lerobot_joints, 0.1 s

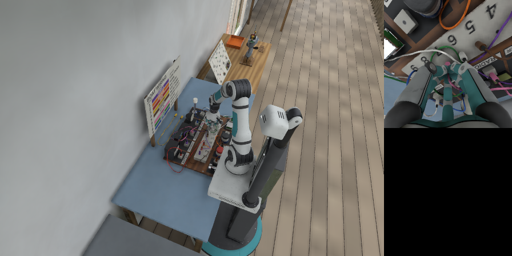R joints 54 23 122 1 36 -55, 323 -352 884, 1 0 -100, 100 1 1, 1, tips 0 -8 144, 8 -3 145, 5 7 145, -5 7 145, -9 -3 145. Torso joints 664. Base. Camera 71 810 2196, 21 -62 -76, -93 -37 4
{"j1.pos": 53.5, "j2.pos": 22.8, "j3.pos": 121.6, "j4.pos": 0.6, "j5.pos": 35.6, "j6.pos": -54.5, "grip.pos": 0, "thumb_x.pos": 0.0, "thumb_y.pos": -7.9, "thumb_z.pos": 143.8, "index_x.pos": 8.2, "index_y.pos": -2.5, "index_z.pos": 144.6, "middle_x.pos": 4.7, "middle_y.pos": 6.9, "middle_z.pos": 144.6, "ring_x.pos": -5.3, "ring_y.pos": 6.8, "ring_z.pos": 144.8, "little_x.pos": -8.7, "little_y.pos": -2.8, "little_z.pos": 144.6, "t1.pos": 663.8, "forward.pos": 0.0, "left.pos": 0.0, "turn_left.pos": 0.0}

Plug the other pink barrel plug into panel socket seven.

{"j1.pos": 53.4, "j2.pos": 23.8, "j3.pos": 121.9, "j4.pos": 0.1, "j5.pos": 34.2, "j6.pos": -54.0, "grip.pos": 23, "thumb_x.pos": 0.0, "thumb_y.pos": 17.9, "thumb_z.pos": 122.0, "index_x.pos": -28.7, "index_y.pos": 9.4, "index_z.pos": 106.6, "middle_x.pos": -18.1, "middle_y.pos": -24.2, "middle_z.pos": 106.6, "ring_x.pos": 17.9, "ring_y.pos": -24.2, "ring_z.pos": 106.7, "little_x.pos": 27.5, "little_y.pos": 9.1, "little_z.pos": 106.6, "t1.pos": 663.1, "forward.pos": -0.1, "left.pos": 0.0, "turn_left.pos": 0.0}
